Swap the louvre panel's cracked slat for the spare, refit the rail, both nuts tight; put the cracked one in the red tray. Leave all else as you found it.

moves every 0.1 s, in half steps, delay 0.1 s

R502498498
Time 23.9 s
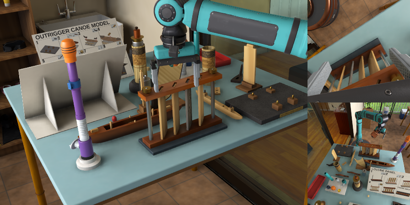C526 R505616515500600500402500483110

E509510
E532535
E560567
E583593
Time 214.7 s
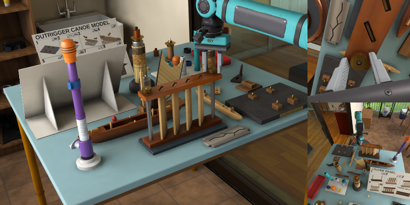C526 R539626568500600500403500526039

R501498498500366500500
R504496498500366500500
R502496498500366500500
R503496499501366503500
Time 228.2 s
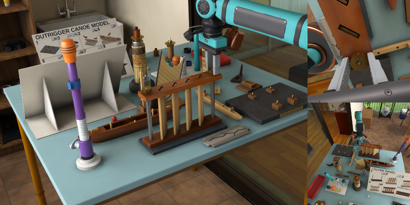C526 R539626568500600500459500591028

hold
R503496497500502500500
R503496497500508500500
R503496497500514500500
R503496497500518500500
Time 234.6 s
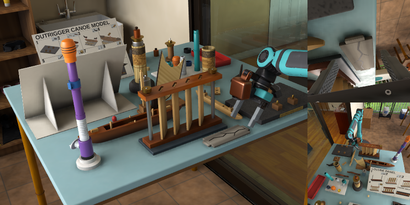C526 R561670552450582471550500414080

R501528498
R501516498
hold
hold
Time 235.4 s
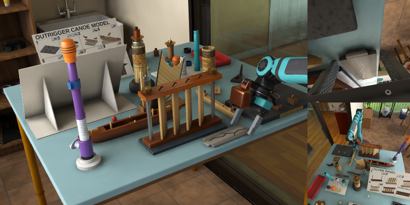C526 R561677552450582471550500414067

R501498498500500500490
R501498498500500500490
R501498498500500500490
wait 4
R501474498
R501448498
R504424500
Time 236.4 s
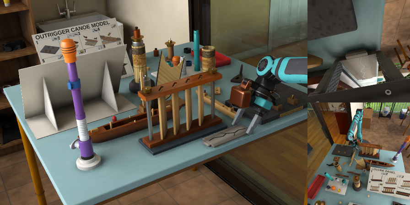C526 R561676552450582471550500414065

R513416505500502500500
R536418521499508502500
R564424537499516502500
R590432555498522503500
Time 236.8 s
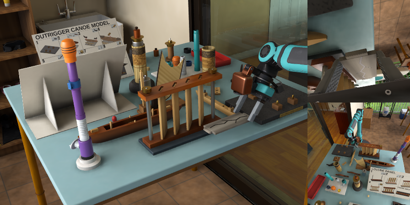C526 R565661555449582473548500412065

R608438566499528502500
R615444575499532502500
R617446583499536502500
R607448598499542502500
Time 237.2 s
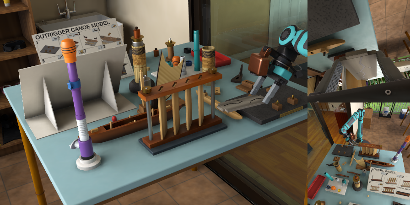C526 R580651565444581479535500406065

R595452613499550502500
R575458630501562502500
R560464644502572502500
R537472653502580502500
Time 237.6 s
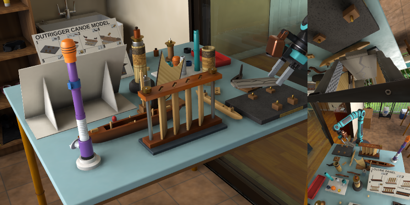C526 R597643584440580495507499400065

R521478661502584502500
R508484663504584501500
R500488663505580503500
R490494662505572502500
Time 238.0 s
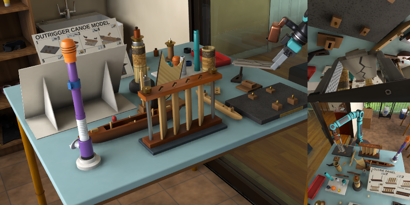C526 R603639615445579527454499411065

R481498660503564501500
R472504656503554500500
R462510652503546500500
R455516647503536500500
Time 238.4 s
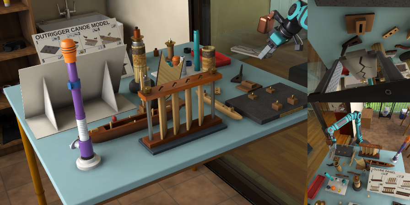C526 R600639642459579546425499434065

R447520643500528500500
R441526638500520500500
R437528636498516499500
R433530635498512499500
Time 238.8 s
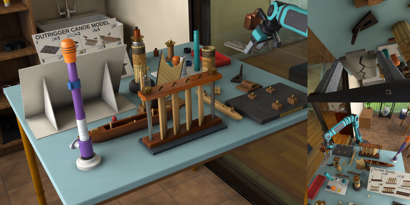C526 R592642664467580551416499446065

R432530634498512499500
R433532635500512500500
R435530633501512498500
R435530631501510498500
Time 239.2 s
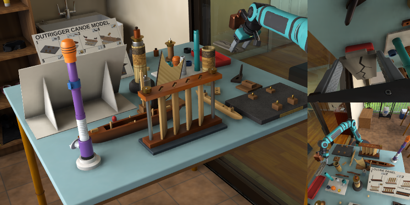C526 R581648688472581551412499453065

R437528627498510499500
R447524612498508499500
R458518589500508500500
R472510556
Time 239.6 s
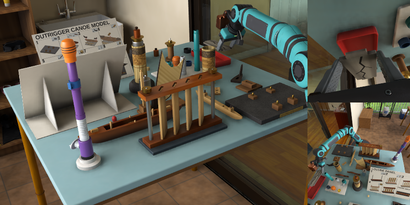C526 R570654711476582552409499458065

R485502528
hold
hold
hold
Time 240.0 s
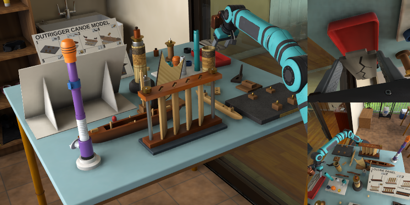C526 R566655718477582553408500460065

hold
R497516507
R494534519
R491556526
R492566525
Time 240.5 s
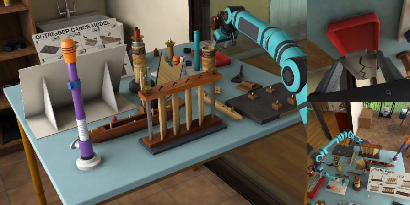C526 R565659720477582553408500460065

R494566515
R498562506
R500548500
R501536498
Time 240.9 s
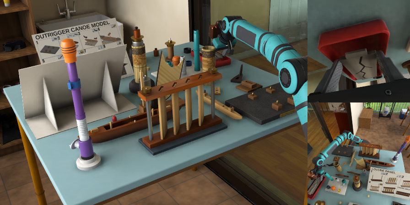C526 R564671723477582553408500460065

R501522498
R501512498
R501504498
hold
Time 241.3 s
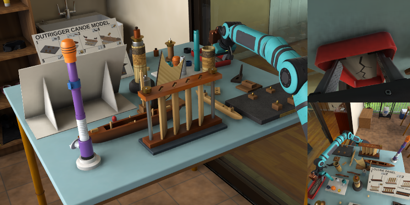C526 R564676723477582553408500460065

hold
R501498498500500500510
R501498498500500500507
hold
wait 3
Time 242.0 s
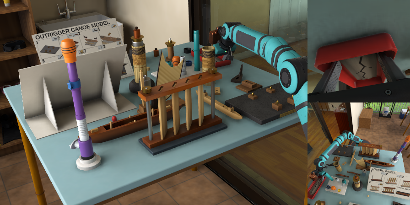C526 R564676723477582553408500460071

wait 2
R501476498
R502452496
R503428493
R506416485502500501510
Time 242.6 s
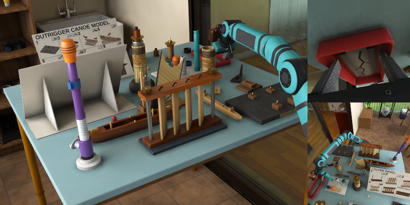C526 R564671723477582553408500460072

R518410464504500502500
R528406440507500503511
R538398418509500504500
R540396408509500504506
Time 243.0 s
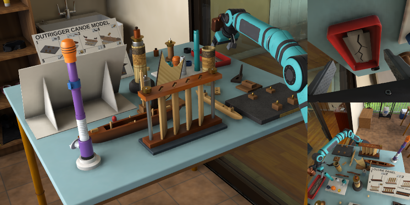C526 R568654715476580556408500460091

R541398406509500504500
R541400406509500504500
R540398406509500504500
R541398405509500504500
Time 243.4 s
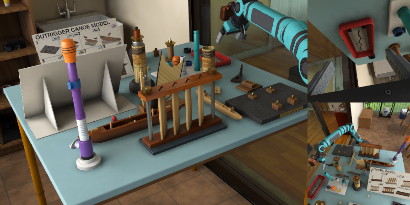C526 R574639701474576559408500460097

R541398406509500504500
R539402410507500503503
R533418423506500502500
R525438441506500502500
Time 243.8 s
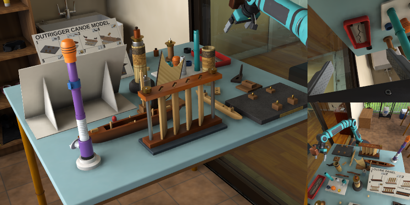C526 R581622685472572563408500460100

R516462463
R509476480
hold
hold
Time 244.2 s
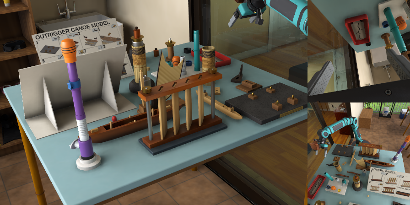C526 R584615679472571565408500460100

hold
hold
hold
hold
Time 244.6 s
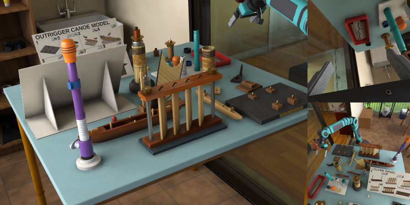C526 R584615679472571565408500460100

hold
hold
hold
hold
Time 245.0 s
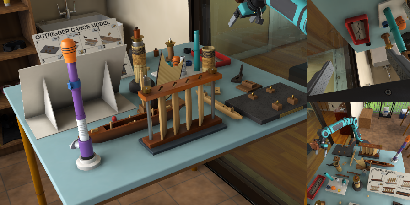C526 R584615679472571565408500460100

done
